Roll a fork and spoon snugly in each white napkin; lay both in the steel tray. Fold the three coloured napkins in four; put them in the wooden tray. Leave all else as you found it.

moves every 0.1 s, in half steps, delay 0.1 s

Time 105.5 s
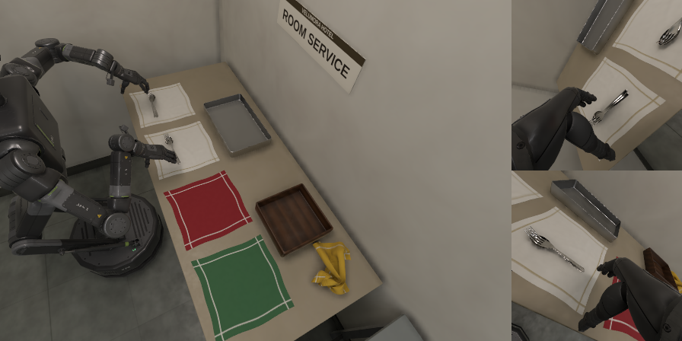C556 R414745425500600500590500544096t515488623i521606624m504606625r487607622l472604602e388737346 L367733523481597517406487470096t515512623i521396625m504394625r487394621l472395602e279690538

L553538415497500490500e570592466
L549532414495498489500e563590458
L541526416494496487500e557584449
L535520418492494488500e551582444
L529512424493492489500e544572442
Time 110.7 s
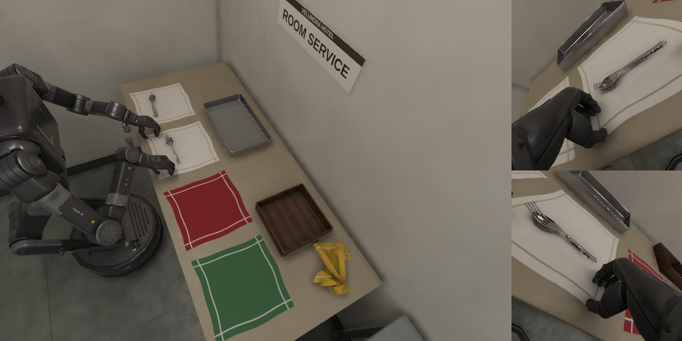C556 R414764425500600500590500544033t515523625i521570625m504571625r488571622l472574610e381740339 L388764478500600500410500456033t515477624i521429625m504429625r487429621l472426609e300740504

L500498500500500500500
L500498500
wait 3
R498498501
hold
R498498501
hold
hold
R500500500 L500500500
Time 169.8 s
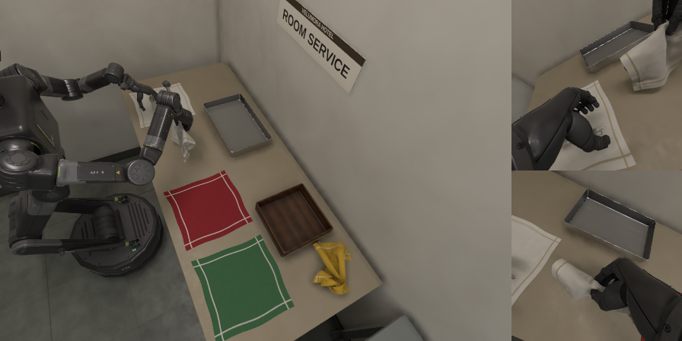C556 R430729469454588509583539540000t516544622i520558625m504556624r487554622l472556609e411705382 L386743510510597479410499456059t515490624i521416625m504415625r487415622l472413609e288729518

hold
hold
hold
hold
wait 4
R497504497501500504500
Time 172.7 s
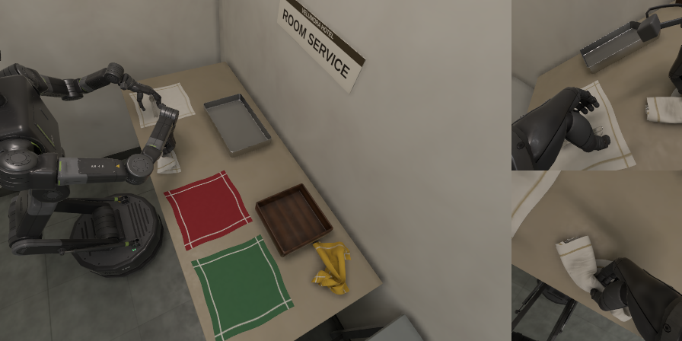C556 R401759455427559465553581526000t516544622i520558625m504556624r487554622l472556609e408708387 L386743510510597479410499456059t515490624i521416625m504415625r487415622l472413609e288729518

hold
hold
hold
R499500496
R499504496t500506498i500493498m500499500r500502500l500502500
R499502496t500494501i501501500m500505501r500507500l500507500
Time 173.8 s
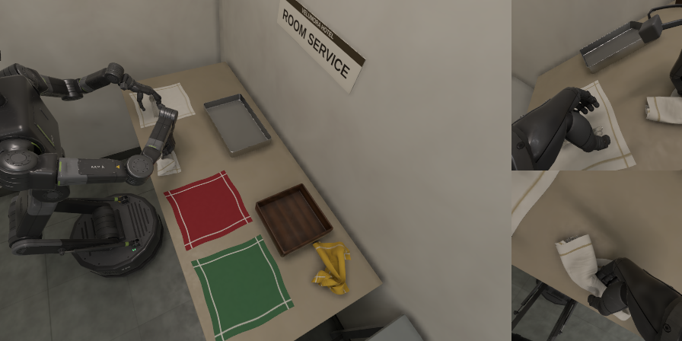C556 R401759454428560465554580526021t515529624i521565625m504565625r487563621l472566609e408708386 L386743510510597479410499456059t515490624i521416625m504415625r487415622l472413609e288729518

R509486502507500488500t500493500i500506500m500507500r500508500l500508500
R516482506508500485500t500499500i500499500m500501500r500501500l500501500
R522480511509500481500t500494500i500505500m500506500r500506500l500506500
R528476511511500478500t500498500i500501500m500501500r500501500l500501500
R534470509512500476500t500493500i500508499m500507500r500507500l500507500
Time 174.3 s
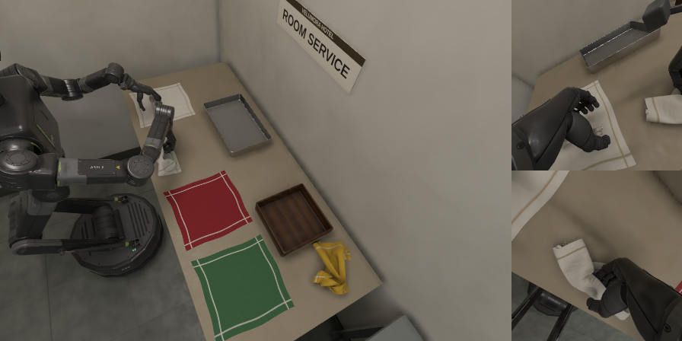C556 R404756456436570469563571531031t515524625i521570626m504570625r487570622l472572610e410706385 L386743510510597479410499456059t515490624i521416625m504415625r487415622l472413609e288729518

R539464506515500471500t500498500i500502500m500501500r500501500l500501500
R545460496514500469500t500494500i500505500m500506500r500506500l500506500
R547456483515500471500t500494500i500504500m500505500r500505500l500505500
R545456469515500471500
R542458457515500471500
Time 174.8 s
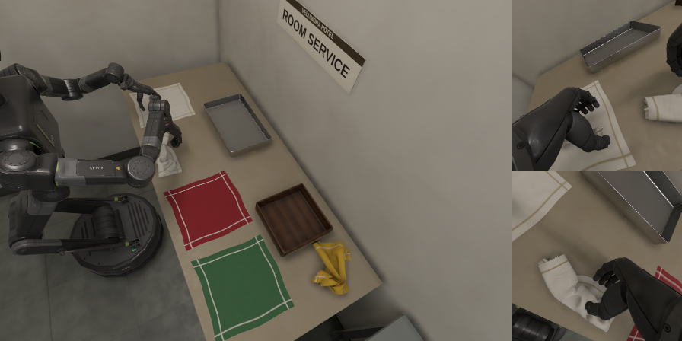C556 R416748457456587478578549538046t515517625i521578626m504577626r487577622l472580610e414701379 L386743510510597479410499456059t515490624i521416625m504415625r487415622l472413609e288729518

R539464446514500469500
R533472439515500471500e513486418
R527482439515500471500
R521488442515500471500
R513496455515500471500
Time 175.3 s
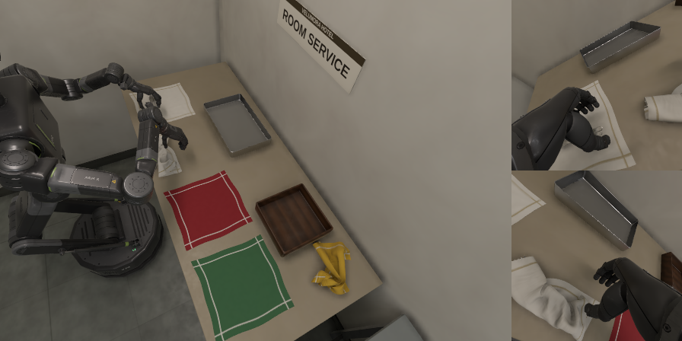C556 R427740444481598491588520543051t515514625i521580625m504579626r487579622l472582610e418697359 L386743510510597479410499456059t515490624i521416625m504415625r487415622l472413609e288729518

R507498467513500472500
R502500483508500483500
hold
hold
R498498501500500500500
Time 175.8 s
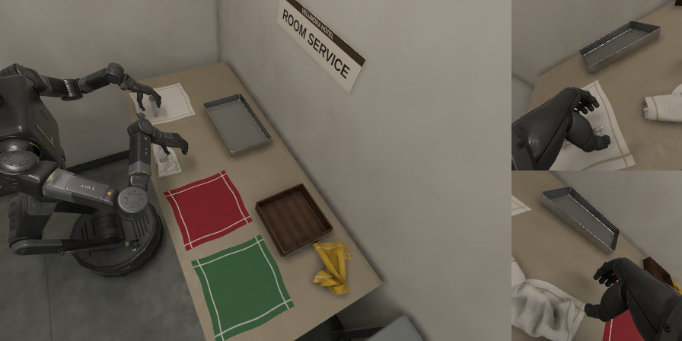C556 R429740437500600500590500544051t515514625i521580625m504579626r487579622l472582610e417699348 L386743510510597479410499456059t515490624i521416625m504415625r487415622l472413609e288729518

hold
R498498501500496500500t500507500i500495500m500495500r500495500l500497500
R497500503500490500500
R494500508500484500500i500495500m500495500r500495500l500497500
R491502511500478500500t500504500i500495500m500496500r500496500l500497500
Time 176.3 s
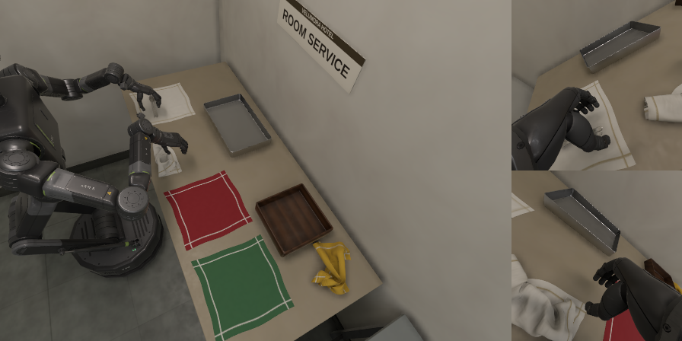C556 R429740438500600500589500546042t515519625i521576625m504576626r487576622l472579610e417699348 L386743510510597479410499456059t515490624i521416625m504415625r487415622l472413609e288729518

R487502514500474500500t501507499l500495500
R486504516500470500500t500501500i500498500l500500499
R486504518500466500500l500498500
R486504518502464499500e503492495
R486506516502464499500t500499500
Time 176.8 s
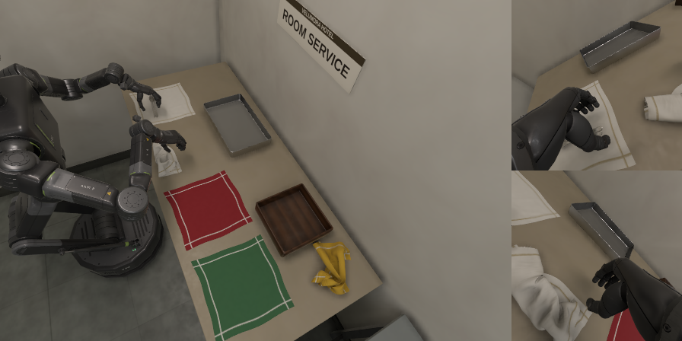C556 R426741443500600500574500567034t515523624i521571625m504572625r487572622l472576609e417699347 L386743510510597479410499456059t515490624i521416625m504415625r487415622l472413609e288729518

R486508516500464500500
R486508516500466500500
R486508518500466500500
R486512516502466499500
R487514514502466499500
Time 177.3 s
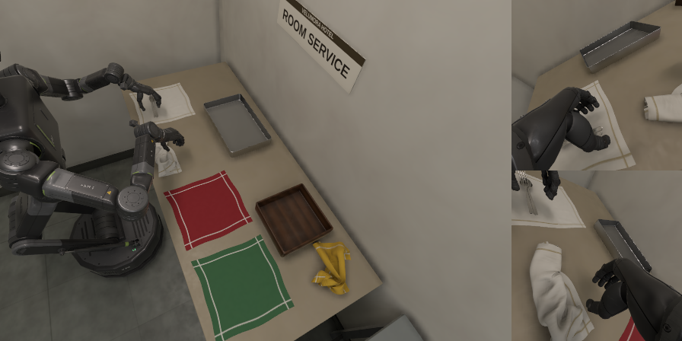C556 R423743448500600500549500587034t515522624i521571625m504572625r487572622l472574610e417697347 L386743510510597479410499456059t515490624i521416625m504415625r487415622l472413609e288729518

R489516511500466500500
R489516511500464500500
R489516511500464500500
R492518508500464500500
R493520506500466500500e503496510
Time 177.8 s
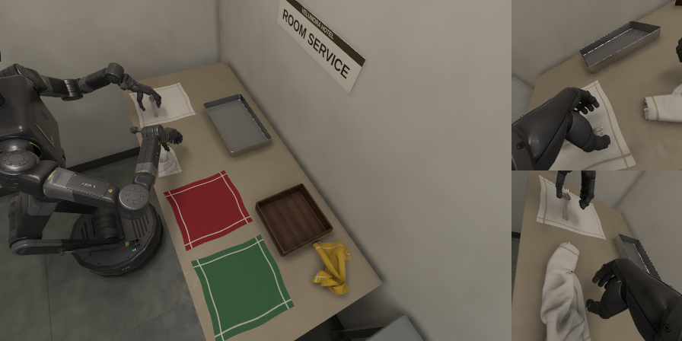C556 R420748451500600500519500598034t515522624i521571625m504572625r487572622l472574610e417698349 L386743510510597479410499456059t515490624i521416625m504415625r487415622l472413609e288729518

R495522505500466500500e501498512
R495522505500464500500e499502513
R494524502500464500500
R496524499500466500500
R498524501500464500500
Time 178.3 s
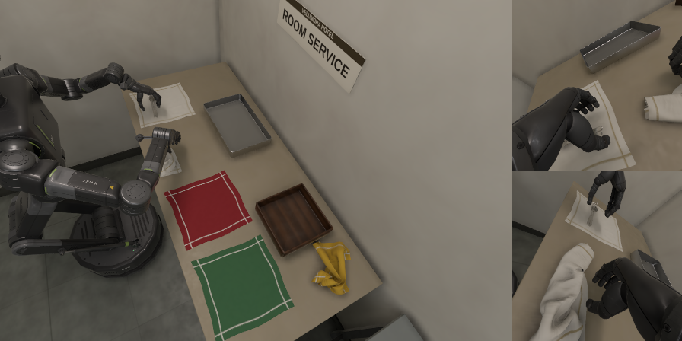C556 R418754453500600500487501599034t515522624i521571625m504572625r487572622l472574610e417698353 L386743510510597479410499456059t515490624i521416625m504415625r487415622l472413609e288729518

R498522501502466499500
R499518498502470499500
R499514498500478500500
R499510498500484500500
R498506499500490500500
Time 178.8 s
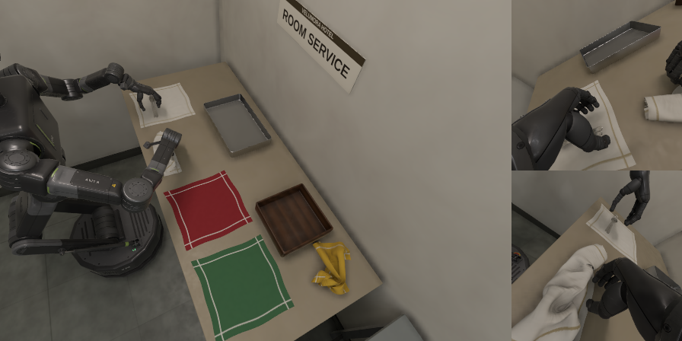C556 R418760454500600500460500592034t515522624i521571625m504572625r487572622l472574610e416701357 L386743510510597479410499456059t515490624i521416625m504415625r487415622l472413609e288729518

hold
R499498498500498500500
hold
hold
hold
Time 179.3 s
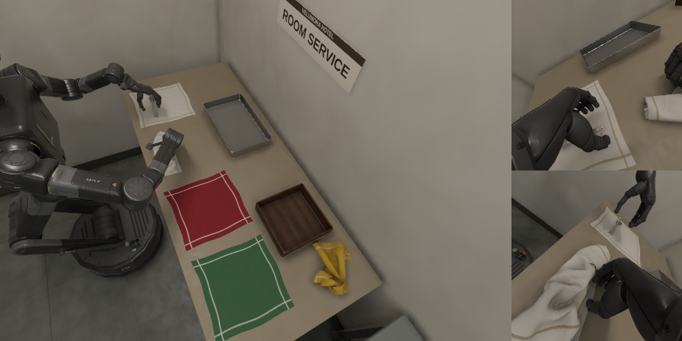C556 R418761454500600500456500590034t515522624i521571625m504572625r487572622l472574610e416702358 L386743510510597479410499456059t515490624i521416625m504415625r487415622l472413609e288729518

R501500496
R502504493
R502508493500502500500
R501508496
R499508498
R499508498
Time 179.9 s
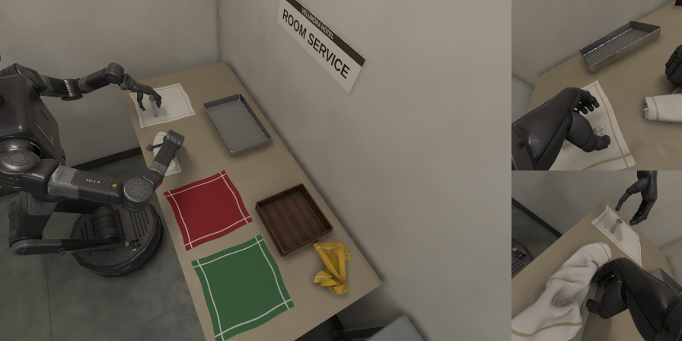C556 R419763453500600500456500590034t515522624i521571625m504572625r487572622l472574610e416703358 L386743510510597479410499456059t515490624i521416625m504415625r487415622l472413609e288729518

hold
hold
hold
R499500498
R499502498
R499504498
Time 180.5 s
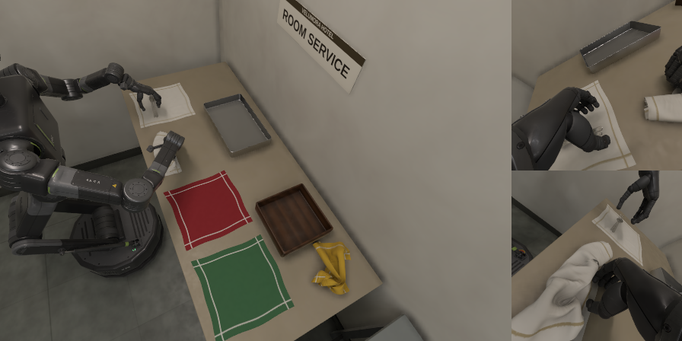C556 R419764453500600500456500590034t515522624i521571625m504572625r487572622l472574610e416704358 L386743510510597479410499456059t515490624i521416625m504415625r487415622l472413609e288729518

R499506498
R499508498
Rm501500500
Rt500503500i500499500m500499500r500496500l500495500
Rt501511498i500495499m500498499r500494500l500494500
R499506496t501518496i499492498m500496499
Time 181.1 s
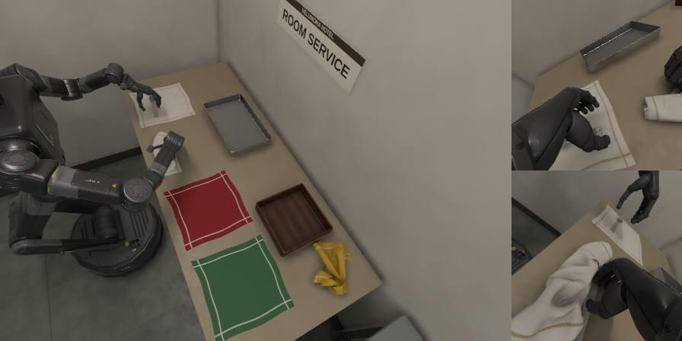C556 R419764453500600500456500590034t515522624i521571625m504571625r487571622l472573610e415704358 L386743510510597479410499456059t515490624i521416625m504415625r487415622l472413609e288729518

Rt501518495i499491498m500495499r500497500l500497500
Rt501518494i500490498m500494499r500497500l500497500
R499504496t501510497r500497500l500497500
R499506496t500503500i500497500m500497500r500496500l501496500
Rt499496503i500500501m500499501r500496500l501496500
